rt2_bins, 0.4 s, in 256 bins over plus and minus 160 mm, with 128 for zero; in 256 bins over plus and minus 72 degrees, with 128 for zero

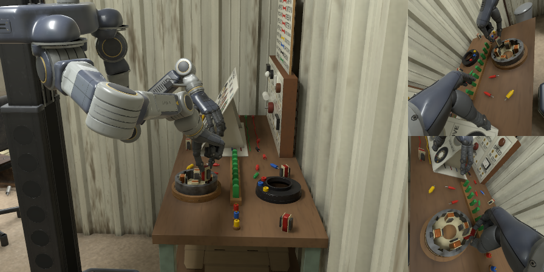R 419 -69 100, -1 0 -100, 70 71 -1, 7, tips 15 32 124, 16 62 125, 6 45 63, -10 43 56, -22 42 51. L 398 185 121, 0 0 -100, -71 71 -1, 96, tips 15 12 123, 21 -106 124, 4 -106 125, -13 -107 122, -28 -104 102. Base. Camera 489 -1177 583, -6 94 -33, 100 6 -1

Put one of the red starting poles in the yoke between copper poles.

0 127 127 123 130 127 125 255 128 128 128 128 128 128 128 128 128 128 128 128 128 128 128 128 128 128 128 128 128 0 128 128 128 128 128 128 128 128 128 128 128 128 128 128 128 128 128 128
